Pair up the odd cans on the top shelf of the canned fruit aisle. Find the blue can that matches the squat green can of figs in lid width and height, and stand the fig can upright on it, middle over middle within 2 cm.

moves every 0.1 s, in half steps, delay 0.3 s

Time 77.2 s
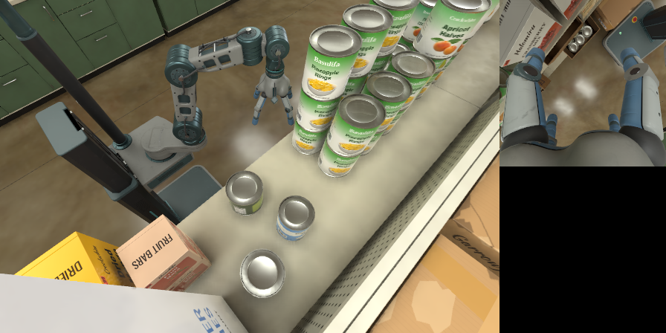C561 R511674412500600500433500574160t500407658i593500658m500593658r407500658e440621407

hold
R500494500
R500480500e500482500
R500464500e500464500
R500454500e500456500
R500450500e502458499
R500454500e500458500
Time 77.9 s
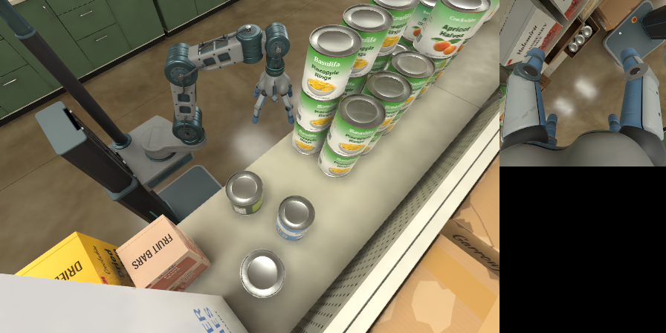C561 R511670412500600500433500574160t500407658i593500658m500593658r407500658e440617407

R500466500e498458501
R500482500e498468501
hold
R500500500
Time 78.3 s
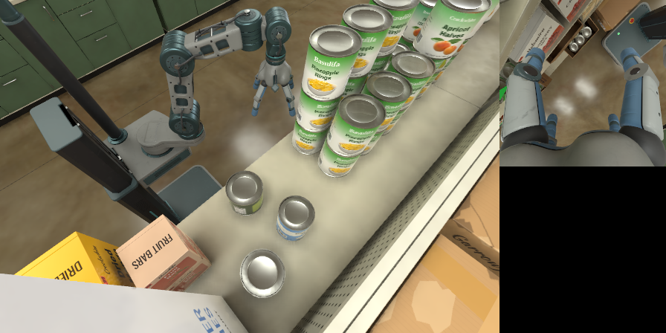C561 R511660412500600500433500574160t500407658i593500658m500593658r407500658e440608407

hold
hold
R473490490500504494500
R446480478501508485500
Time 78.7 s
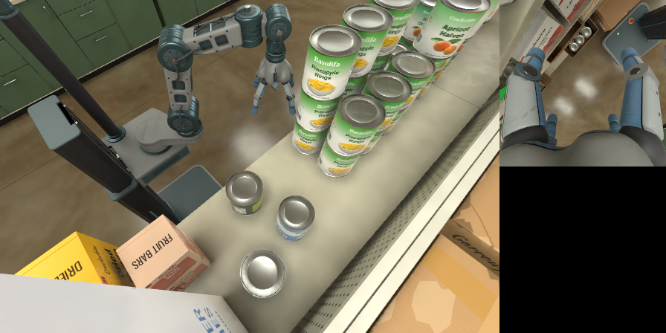C561 R511660412500600500433500574160t500407658i593500658m500593658r407500658e440606407

R430468456500510477500
R430462437502512474500
R441462419500514475500
R451462405499514473500
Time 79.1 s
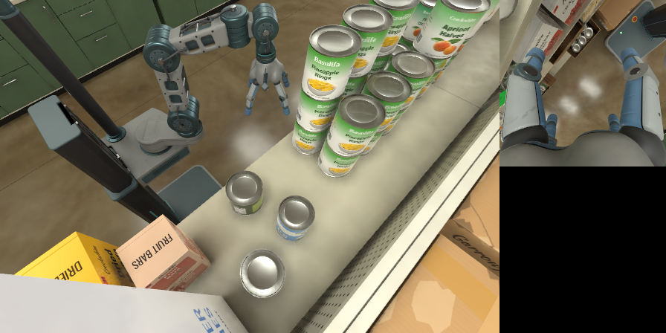C561 R502656407510599500437506578160t500407658i593500658m500593658r407500658e425605405

R460464406495512472500e418520463
R465462402495514472500e426522468
R468462401493514473500e433522476
R470464398492516471500
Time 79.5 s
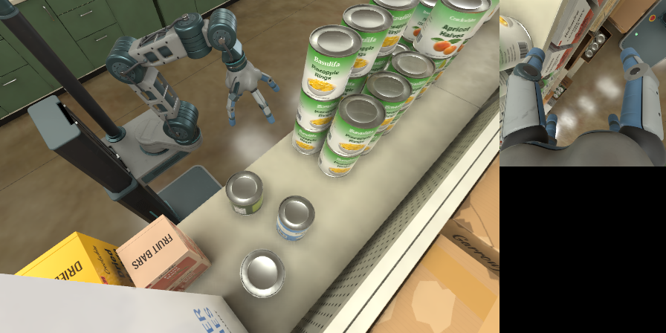C561 R492648388531595497448519583160t500407658i593500658m500593658r407500658e404609396

R473464402490516472500
R472464400488516470500
R473462402487516468500
R471462402485516469500
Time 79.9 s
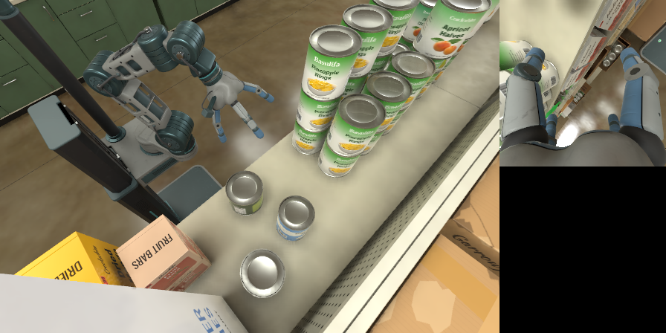C561 R486640366549586488463534587160t500407658i593500658m500593658r407500658e390613390

R469462403485516469500
R470464405484516472500
R472468412484516472500
R475474422485514474500
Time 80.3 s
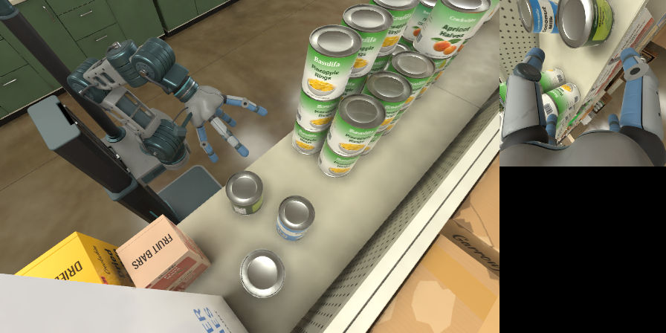C561 R480632345565571473482549586160t500407658i593500658m500593658r407500658e378616388

R484484436487512479500
R495494447488510483500
R500500470e492502501
hold
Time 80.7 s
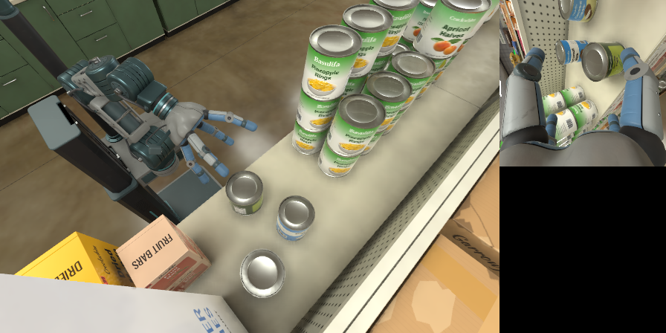C561 R475626327573554459501559581160t500407658i593500658m500593658r407500658e372617390

hold
hold
R503500501
hold
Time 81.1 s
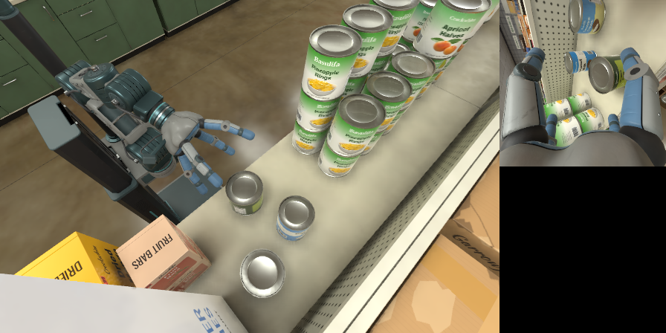C561 R475625323575550456505561579160t500407658i593500658m500593658r407500658e371617390

R511508494
R526520485
R540534476
R547540471
R545540472
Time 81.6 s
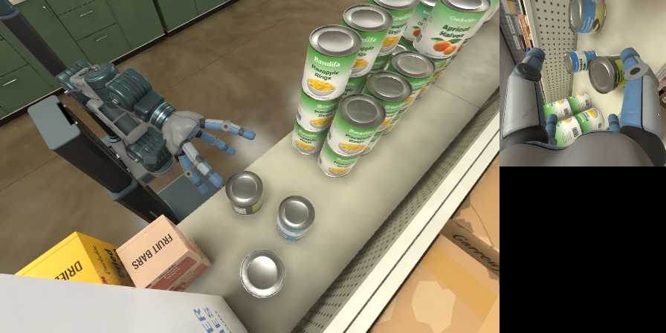C561 R477627323574550456505561579160t500407658i593500658m500593658r407500658e373616389

R540536474
R531528481
R523520486
R514510491499502498500
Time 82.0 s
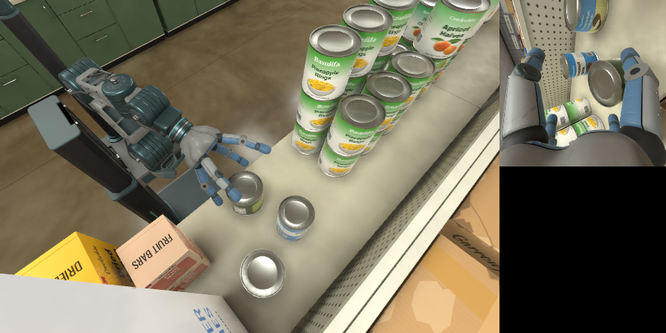C561 R487635317574551456505561579160t500407658i593500658m500593658r407500658e380612385

R505504496
hold
hold
hold
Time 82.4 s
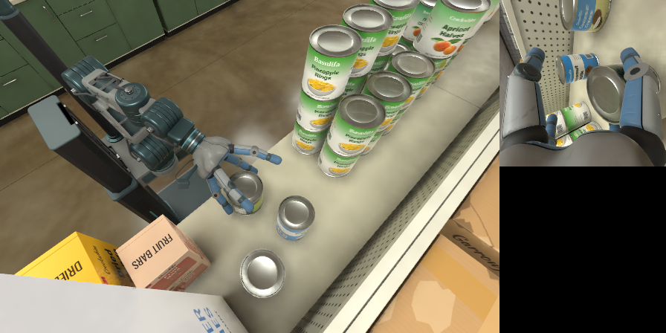C561 R491638314574550456506561579160t500407658i593500658m500593658r407500658e383610384

Rt500512500i488500500m500488500r512500500
hold
Rt500511500i489500500m500489500r511500500
Rt500510499i501500499m500490499r510500499
Rt500511500i504500500m500489500r511500500
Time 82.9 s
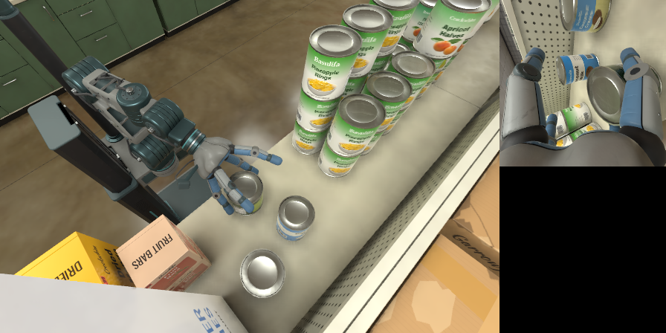C561 R491639314574550456506561579156t500413658i588500658m500588658r412500658e383610384

Rt500511500m500494500r511500500
Rt500501500i494500501r502500500
Rt500508501i476500504m500482502r515500502
Rt500519500i457500502m500463500r532500499
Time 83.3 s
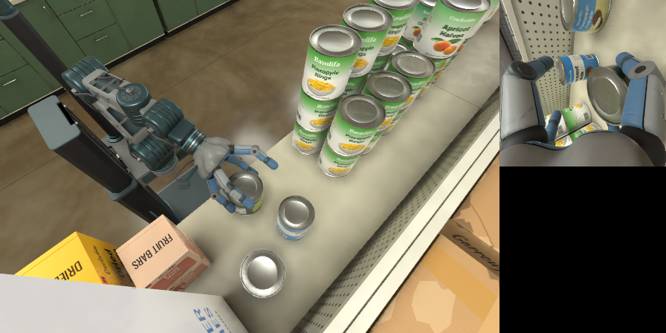C561 R491639314574550456506561579131t500427658i587500657m500577657r425500658e383610384

Rt500530498i445500498m500449495r546500494
Ri446500498m500450495
Rt500487499i484500499m500492499r479500499
Rt500478501i481500499m500491499
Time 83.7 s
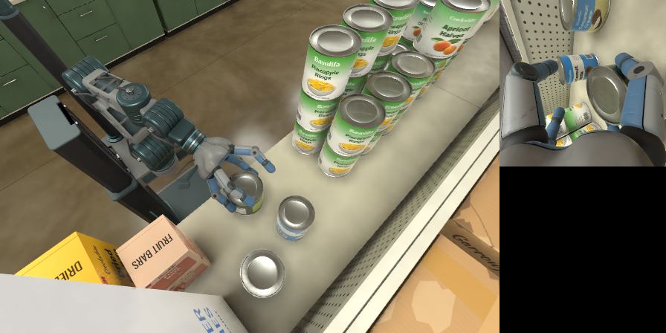C561 R491639314574550456506561579114t500441658i582500658m500575658r446500659e383610384

Ri478500498m500489499
Ri476500499m500486500
Ri474500499m500483500
Ri472500500m500480501r498500500
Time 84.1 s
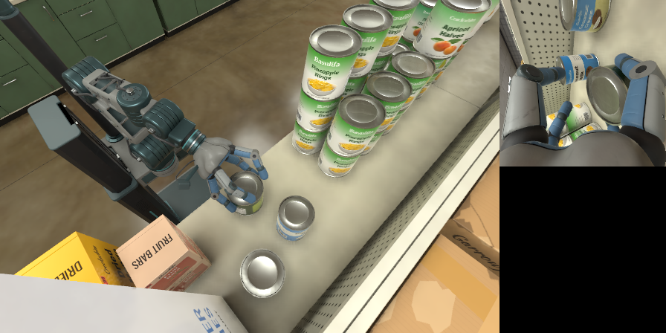C561 R491639314575550456506561579121t500437658i581500656m500577657r442500658e383610384

Ri470500500m500478501
Ri469500500m500475501
Ri466500500m500473501
Ri464500500m500471501
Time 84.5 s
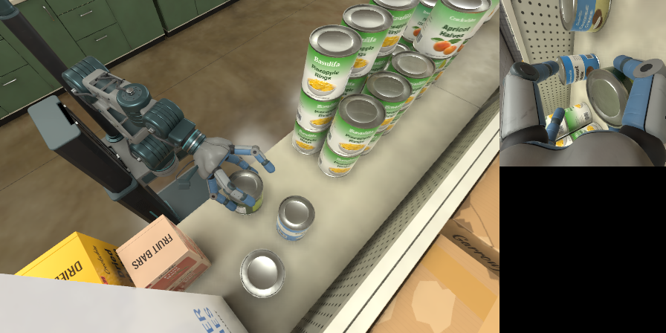C561 R491639314575550456506561579126t500433658i578500654m500578656r433500657e383610384

R499488498i462500500m500469500
R497472491500502500500i460500500m500467500
R496450476500506500500i459500500m500464500
R497436461498510501500i457500499m500462500
R500428445498512501500i455500498m500459499
R503428434500512500500i454500497m500457499
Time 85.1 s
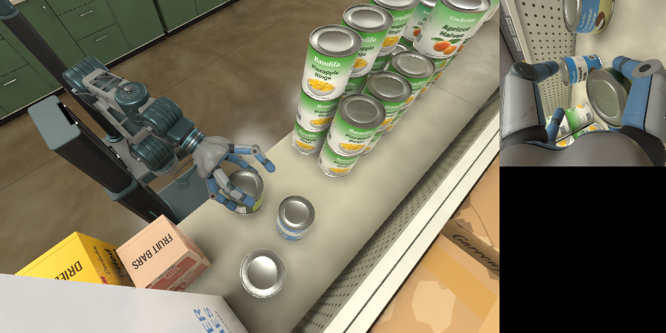C561 R491634311574550454508561579126t500433658i577500656m500579655r433500657e384610383

R503430423500512500500i453500497m500454498
R510434418500512500500i451500496m500452498
R519446413499512498500i450500495m500450497
R526460409499512498500i448500495m500448496
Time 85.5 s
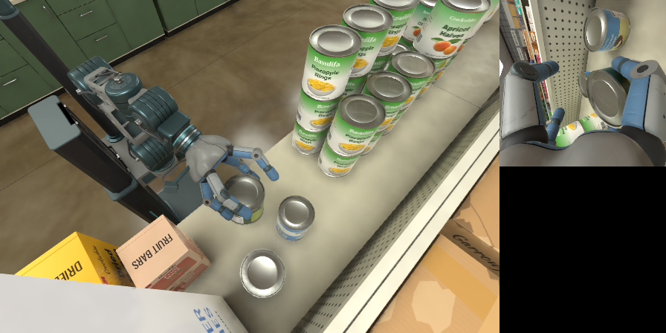C561 R491619297569550448514561578127t500433658i576500656m500579655r433500657e394606376

R526474409497512499500i447500494m500445495
R524486416497510499500m500444495
R522496427497508499500m500443495
R515504438499508498500
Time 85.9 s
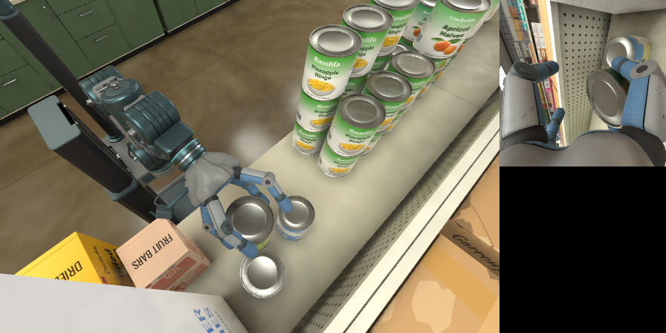C561 R496611278564551443520561577127t500433658i576500657m500579656r433500657e407606363

R512508454499506498500
R507510470497504499500m500444494
R504508486
R501502497500502500500
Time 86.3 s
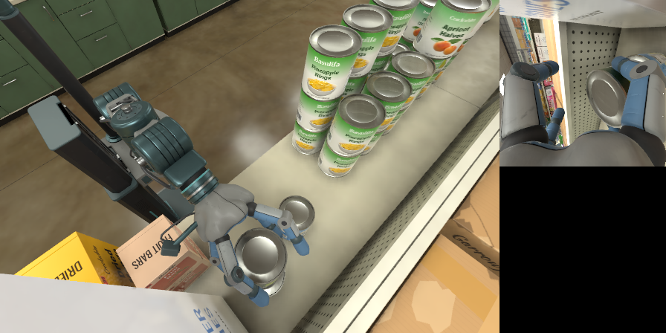C561 R500613263561551439525561576126t500433658i577500657m500578656r433500657e416608353

hold
R499496503
hold
R496498501
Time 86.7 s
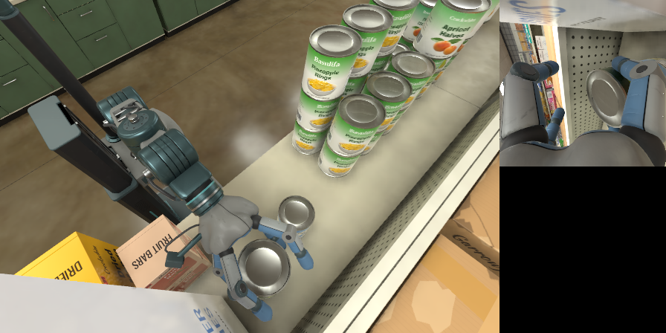C561 R501615261561550438526561575126t500433658i577500657m500578656r433500657e417609352

R497504503500500500500
R499508503
R499510503e491498499
R499508503
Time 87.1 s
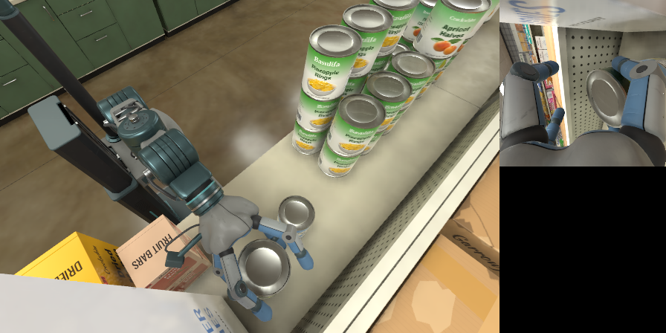C561 R500615261561550438526561575126t500433658i577500657m500578656r433500657e417609352

R496506501
R499504503
hold
hold
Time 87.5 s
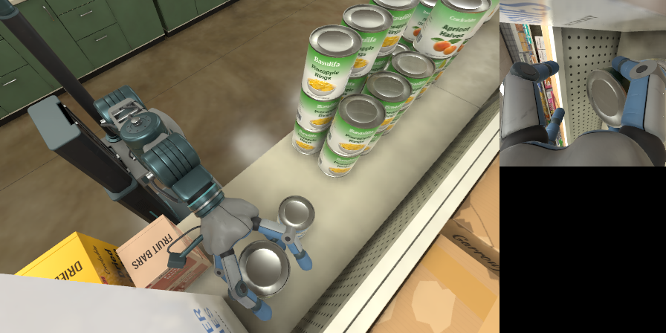C561 R500617261561550438526561575126t500433658i577500657m500578656r433500657e415608353

hold
hold
Rt500497500i492500501m500492501r498500500
Rt500485500i503500501m500504501r486500500
Rt500474500i516500501m500518501r474500500
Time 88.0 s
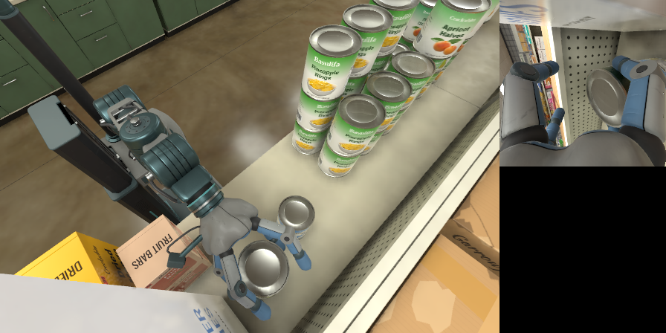C561 R500618261561550438526561575125t500433658i578500657m500577657r433500657e415608352

R501500502t500478500i514500501m500520500
Rt500487499i514500499
Ri504500499m500504499
Ri499500500m500498500
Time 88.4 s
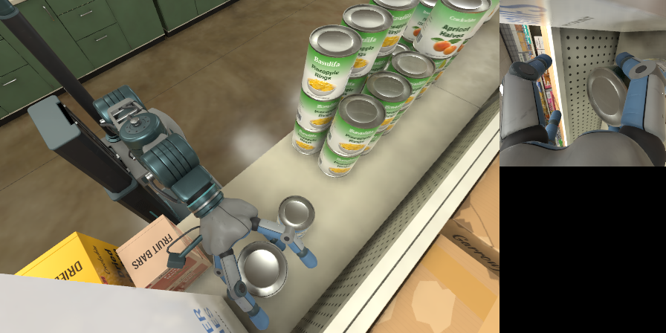C561 R500618262561550438526561575160t500410658i591500658m500591658r412500658e415608353

Ri497500501
hold
hold
R495490504497500499500
R489476510497500497500
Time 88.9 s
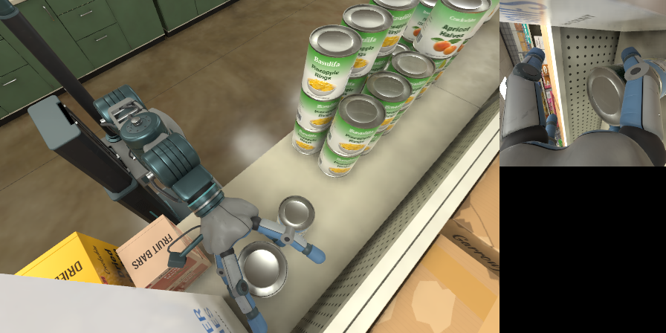C561 R500618262561550438526561575160t500407657i594500657m500594657r407500657e415608353

R483460518496500495500
R477448525493500492500
R475442525491500492500
R474440528491500492500
R477448525493500492500
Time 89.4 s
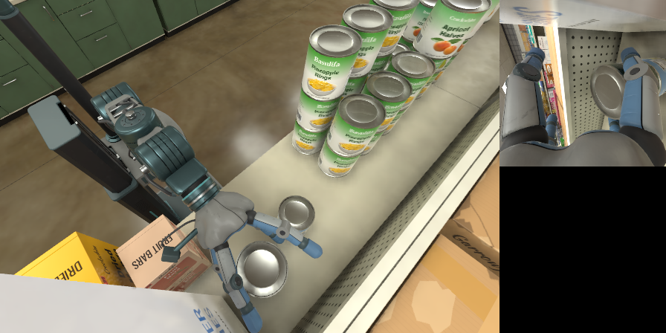C561 R498612264562547437528562573160t500407657i594500657m500594657r407500657e412607356

R478456522494500494500
R486470513
R494486506
hold
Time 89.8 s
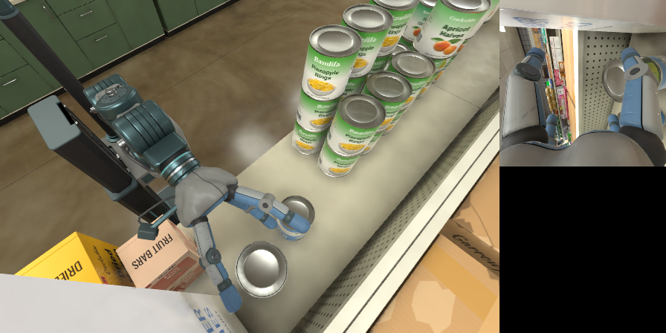C561 R493600270565539434532565569160t500407657i594500657m500594657r407500657e407606362

hold
R500500500
hold
hold
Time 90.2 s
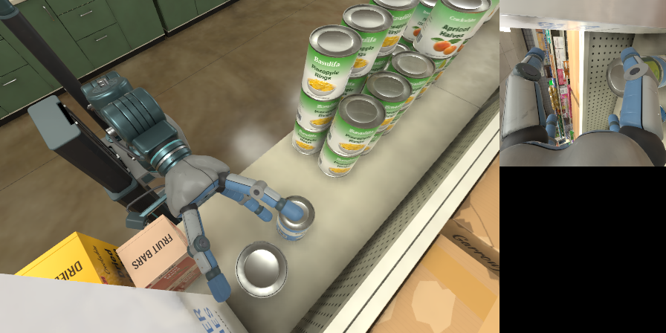C561 R491597271565538434532566568160t500407657i594500657m500594657r407500657e406606362

hold
hold
hold
hold
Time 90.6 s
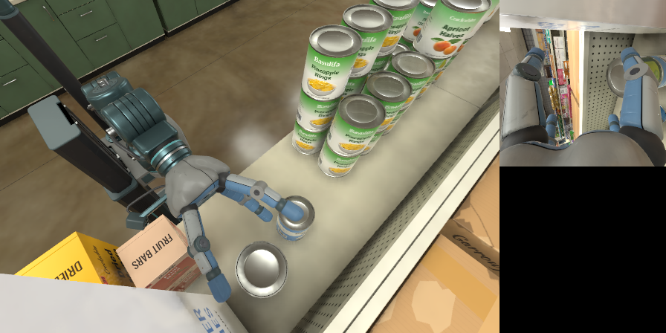C561 R491597271565538434532566568160t500407657i594500657m500594657r407500657e407606362

hold
hold
hold
hold
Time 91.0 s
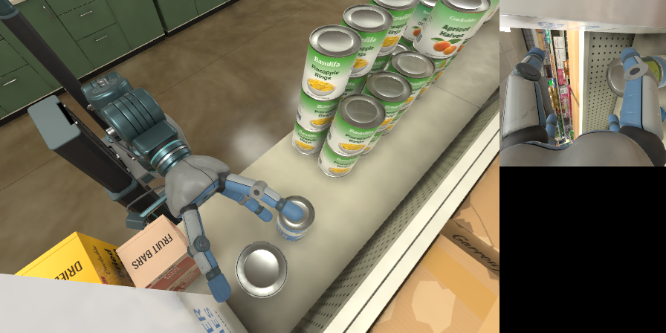C561 R491597271565538434532566568160t500407657i594500657m500594657r407500657e407606362

done
